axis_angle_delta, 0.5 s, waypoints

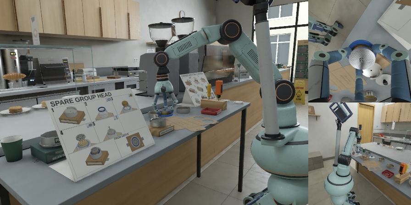R 313 422 149, -9 -2 -100, 96 28 -10, 54, tips 0 -28 144, 34 18 147, -34 18 147. Base. Camera -464 1161 400, 75 -64 -19, -65 -76 -3

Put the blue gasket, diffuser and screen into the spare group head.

position: 9.3 -5.1 -2.4; rotation: 0.04 -0.06 -1.00 6.0; gripper: 4.0; thumb: 0.0 1.6 -0.6; index: -3.1 -1.6 -1.4; middle: 3.1 -1.6 -1.4
base: 0.0 0.0 0.0
